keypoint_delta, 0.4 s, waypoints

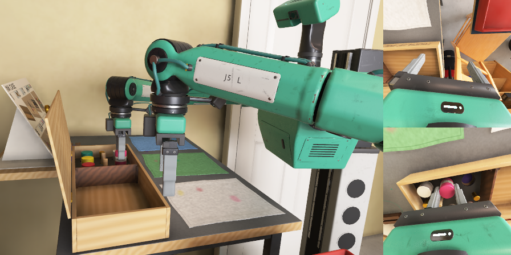R -210 284 917, 0 100 0, 36 0 -93, 35. L -34 200 526, 0 100 0, 14 0 -99, 110. Base. Camera 351, 1 20 98, 100 -6 0

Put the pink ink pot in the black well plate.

R500511500502501495498501506 L500500500500500500500500500
